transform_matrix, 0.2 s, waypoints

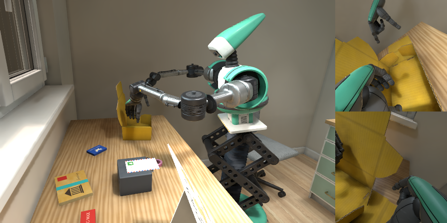R 580 -193 116, -4 32 -95, 97 22 4, 67, tips 15 -10 124, 15 101 125, 6 44 75, -10 40 66, -21 39 59. L 565 48 105, -1 0 -100, -35 94 1, 44, tips 15 -17 124, 21 -76 126, 4 -76 125, -12 -77 122, -27 -79 109. Base. Camera 413 1108 495, -1 -95 -31, -100 0 5
right matrix: -0.220 0.975 -0.036 0.580 0.920 0.220 0.324 -0.193 0.324 0.038 -0.945 0.116; gripper: 0.067; thumb: 0.015 -0.010 0.124; index: 0.015 0.101 0.125; middle: 0.006 0.044 0.075; ring: -0.010 0.040 0.066; little: -0.021 0.039 0.059
left matrix: -0.937 -0.350 -0.009 0.565 -0.350 0.937 0.005 0.048 0.007 0.007 -1.000 0.105; gripper: 0.044; thumb: 0.015 -0.017 0.124; index: 0.021 -0.076 0.126; middle: 0.004 -0.076 0.125; ring: -0.012 -0.077 0.122; little: -0.027 -0.079 0.109
base: 0.000 0.000 0.000

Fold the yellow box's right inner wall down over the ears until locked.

right matrix: -0.112 0.993 -0.034 0.578 0.926 0.117 0.360 -0.172 0.361 0.009 -0.932 0.059; gripper: 0.060; thumb: 0.015 -0.004 0.125; index: 0.015 0.096 0.126; little: -0.022 0.038 0.059
left matrix: -0.935 -0.353 -0.002 0.563 -0.353 0.935 -0.002 0.049 0.003 -0.002 -1.000 0.026; thumb: 0.015 -0.019 0.124; index: 0.021 -0.075 0.126; ring: -0.013 -0.078 0.122
base: -0.001 0.000 0.000
